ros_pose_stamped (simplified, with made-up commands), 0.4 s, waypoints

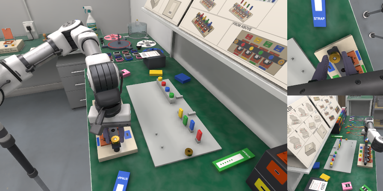R 615 -196 76, 1 0 -100, -97 24 -1, 33. Base. Camera 601 -566 506, 23 77 -59, 95 -30 -2
pose: {position: {x: 0.6149, y: -0.1957, z: 0.0759}, orientation: {x: -0.616, y: 0.788, z: -0.001, w: 0.003}}
gripper: {position: 0.0329}
base: {forward: 0.0000, left: 0.0000, turn_left: 0.000}

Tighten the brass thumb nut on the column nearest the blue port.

pose: {position: {x: 0.6153, y: -0.1962, z: 0.0755}, orientation: {x: -0.900, y: 0.435, z: -0.001, w: 0.000}}
